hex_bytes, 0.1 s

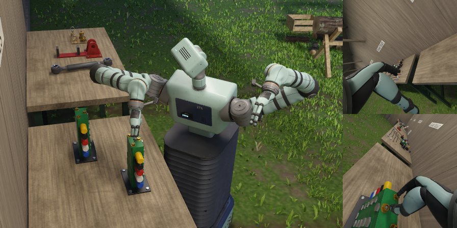R -106 911 1356, -1 100 0, -12 0 -99, 15, tips 13 20 105, 12 58 105, 5 36 62. L 346 758 1261, -15 94 -30, 43 33 84, 81, tips 13 11 103, 20 -88 105, 5 -90 105. Base. Camera 1157, 2 51 86, 100 -4 0

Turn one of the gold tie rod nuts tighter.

7FE80E8057E780A713D17800800800800800800800800800800800800800800800000800800800800800800800800800800800800
